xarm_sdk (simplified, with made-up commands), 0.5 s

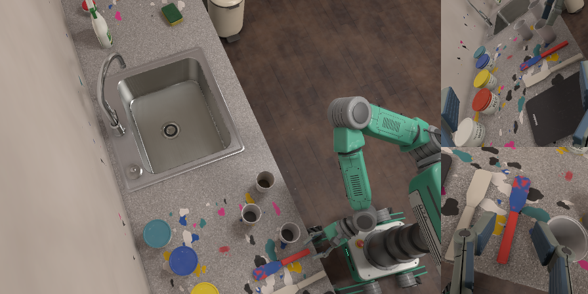R 497 -51 1051, 77 21 -61, 26 -97 -1, 42. L 497 279 1187, 30 -91 -28, -89 -17 -42, 116. Base. Camera 837 32 2503, -8 -34 -94, -97 24 0
right.set_servo_cartesian([497.2, -50.6, 1050.6, -179.1, -52.7, 14.1])
right.set_gripper_position(310)
left.set_servo_cartesian([497.1, 278.5, 1187.4, -123.8, -59.5, -131.5])
left.set_gripper_position(850)
base.move(0.0, 0.0, 0.0)

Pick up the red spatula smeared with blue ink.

right.set_servo_cartesian([516.7, -39.7, 979.4, -180.3, -47.3, 10.5])
left.set_servo_cartesian([497.2, 277.7, 1187.6, -123.7, -59.4, -131.6])
